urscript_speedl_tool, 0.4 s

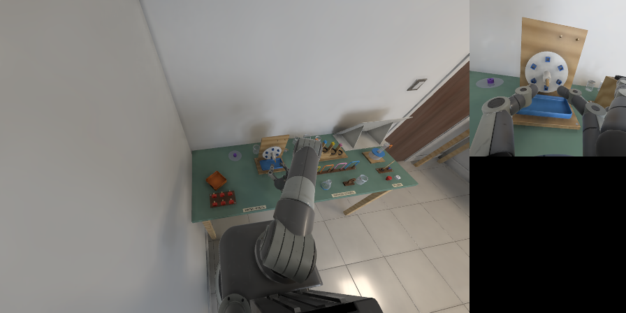R 289 877 606, -13 -2 99, 99 -11 13, 36, tips 0 -31 176, 30 124 157, 0 29 178, -30 124 158. Base. Camera 998, 0 79 62, 100 0 0

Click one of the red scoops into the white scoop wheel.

speedl(in_tool([0.075, -0.128, -0.042, -0.04, -0.37, -0.88]), a=5)
rq_move(204)
set_thumb([0.000, -0.004, 0.003])
set_index([0.000, 0.001, -0.001])
set_middle([0.000, 0.008, 0.005])
set_ring([0.000, 0.004, -0.003])
set_base([0.000, 0.000, 0.000])
